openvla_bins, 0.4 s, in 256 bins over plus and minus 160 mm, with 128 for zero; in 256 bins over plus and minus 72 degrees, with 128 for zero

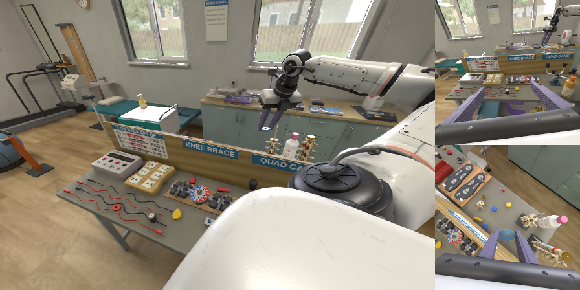R 206 -78 620, -7 60 80, 98 -10 16, 42. L -319 212 178, 22 -22 95, 98 7 -21, 128. Base. Head -58 34. Camera 597, 0 -83 -56

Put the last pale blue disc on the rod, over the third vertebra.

167 102 157 128 153 144 71 128 128 128 128 128 128 255 128 128 128 128 128
